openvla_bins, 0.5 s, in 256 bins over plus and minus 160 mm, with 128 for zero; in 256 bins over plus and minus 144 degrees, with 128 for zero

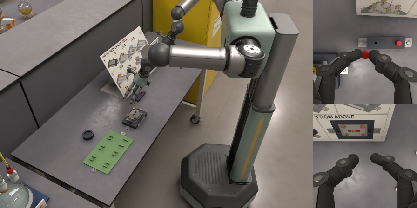R 30 -328 1848, -41 53 74, 42 -61 67, 17, tips 0 -18 145, 23 103 129, 0 16 146, -23 102 130. L -112 -74 1645, -29 57 77, 52 -58 63, 8, tips 0 15 145, 23 -90 139, 0 -11 147, -23 -89 139. Base. Camera 1146, 0 -74 -67

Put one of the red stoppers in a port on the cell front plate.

128 128 128 128 128 128 34 128 128 128 128 128 128 128 128 128 128 128 128 121 182 61 128 122 122 0 128 128 128 128 128 128 128 128 128 128 128 128 128 128 128
